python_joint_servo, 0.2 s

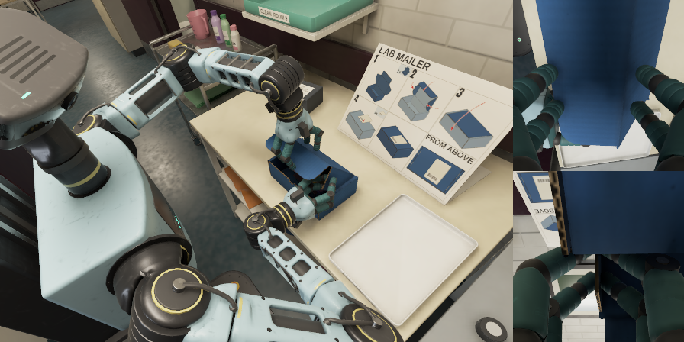R joints 57 41 -103 126 -39 -93 12, 487 -103 113, 100 -2 -3, 2 100 2, 0, tips 19 -7 130, 19 6 131, -19 6 130, -19 -6 130. L joints 101 13 -88 90 -87 93 77, 463 -19 187, 15 0 -99, 99 0 15, 64, tips 18 39 131, 19 -42 131, -19 -41 131, -19 39 131. Torso joints 635. Base. Camera 162 -411 673, 27 63 -73, 81 -56 -17
right.servo_j([0.990, 0.714, -1.791, 2.206, -0.684, -1.626, 0.206])
right.gripper.move(0.000)
right.move_thumb(0.019, -0.007, 0.130)
right.move_index(0.019, 0.006, 0.131)
right.move_middle(-0.019, 0.006, 0.130)
right.move_ring(-0.019, -0.006, 0.130)
left.servo_j([1.767, 0.229, -1.536, 1.579, -1.525, 1.619, 1.350])
left.gripper.move(0.064)
left.move_thumb(0.018, 0.039, 0.131)
left.move_index(0.019, -0.042, 0.131)
left.move_middle(-0.019, -0.041, 0.131)
left.move_ring(-0.019, 0.039, 0.131)
torso.move(0.635)
base.move(0.000, 0.000, 0.000)

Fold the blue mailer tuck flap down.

right.servo_j([0.991, 0.715, -1.786, 2.209, -0.674, -1.626, 0.205])
right.move_thumb(0.019, 0.015, 0.117)
right.move_index(0.018, -0.027, 0.108)
right.move_middle(-0.020, -0.026, 0.106)
right.move_ring(-0.020, 0.026, 0.106)
left.servo_j([1.752, 0.238, -1.556, 1.606, -1.560, 1.591, 1.367])
left.gripper.move(0.063)
left.move_index(0.019, -0.040, 0.131)
left.move_middle(-0.019, -0.043, 0.132)
left.move_ring(-0.019, 0.038, 0.131)
